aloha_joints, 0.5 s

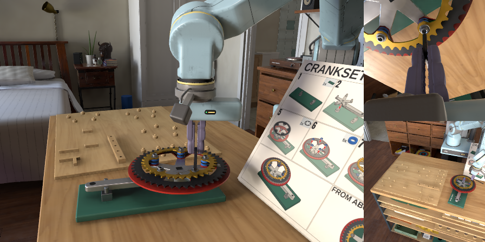R joints -46 57 -42 80 22 70 91, 616 243 955, -1 0 -100, -91 41 0, 4. Torso joints 580. Base. Camera 822 714 1156, -34 -89 -29, -93 35 1
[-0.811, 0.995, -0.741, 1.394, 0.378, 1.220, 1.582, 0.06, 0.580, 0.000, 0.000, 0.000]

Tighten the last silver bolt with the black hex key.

[-0.686, 0.902, -0.464, 1.424, 0.156, 1.079, 0.808, 0.00, 0.580, 0.000, 0.000, 0.000]
